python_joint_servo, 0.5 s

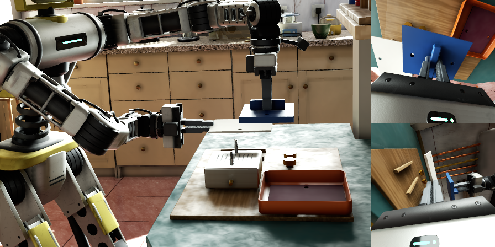R joints 51 -12 -110 90 -37 -93 8, 381 190 98, 95 31 -2, 2 1 100, 4. L joints 97 16 -93 56 -84 92 -122, 573 114 182, 0 0 -100, 31 -95 0, 16. Torso joints 388. Base. Camera 1087 -1208 469, -47 85 -22, 88 47 -6
right.servo_j([0.895, -0.201, -1.912, 1.572, -0.639, -1.621, 0.142])
right.gripper.move(0.004)
left.servo_j([1.691, 0.271, -1.631, 0.972, -1.461, 1.614, -2.129])
left.gripper.move(0.016)
torso.move(0.388)
base.move(0.000, 0.000, 0.000)

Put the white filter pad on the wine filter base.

right.servo_j([1.013, 0.166, -1.941, 1.902, -0.678, -1.599, 0.193])
right.gripper.move(0.000)
left.servo_j([1.695, 0.271, -1.630, 0.972, -1.460, 1.617, -2.128])
left.gripper.move(0.000)
torso.move(0.387)
